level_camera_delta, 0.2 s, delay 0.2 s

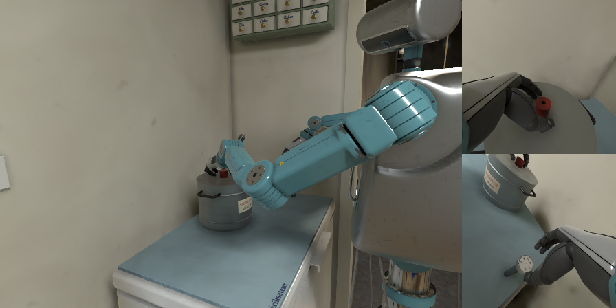R 294 327 1326, 0 100 -1, -99 0 10, 54, tips 15 12 124, 24 81 126, 6 81 126. L -40 288 1078, 29 69 67, 92 -1 -39, 58, tips 15 -11 124, 21 -83 125, 4 -86 124. Base. Camera 504, -1 19 98, 100 4 0

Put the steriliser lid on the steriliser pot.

R500514499500500500499t500500500i500500500m500500500 L494487488500500500504t500501500i500499500m500497501 B500500500
